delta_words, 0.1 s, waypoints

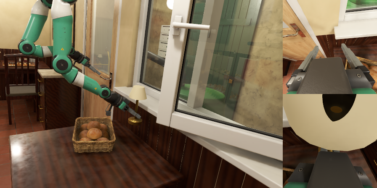R 28 429 1056, 77 58 27, 33 0 -95, 14. L -294 279 1434, 67 60 44, 55 0 -83, 80. Base. Camera 665, 3 27 96, 99 -11 0

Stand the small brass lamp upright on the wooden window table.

R left 2 down 46 near 30 cw 5 close 14 L right 0 tipaway 0
